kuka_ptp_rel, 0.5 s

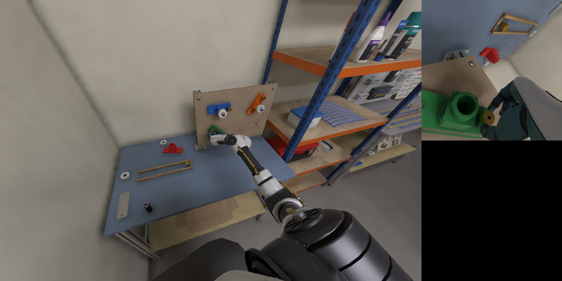R joints 16 32 88 69 -37 -151, 633 -388 1012, 98 -21 0, 19 87 -46, 11, tips 14 27 125, 15 63 125, 6 44 74, -9 41 66, -21 40 59. Torso joints 434. Base. Head -30 42. Camera 65 -46 1544, 64 -37 -67, -50 -87 0

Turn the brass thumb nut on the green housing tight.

PTP_REL {A1 -0.01, A2 -0.01, A3 0.04, A4 -0.05, A5 0.00, A6 0.04}
GRIP(9.0)
SET_thumb({thumb_x -17.5, thumb_y 3.9, thumb_z -0.1})
SET_index({index_x 15.6, index_y -3.1, index_z -0.2})
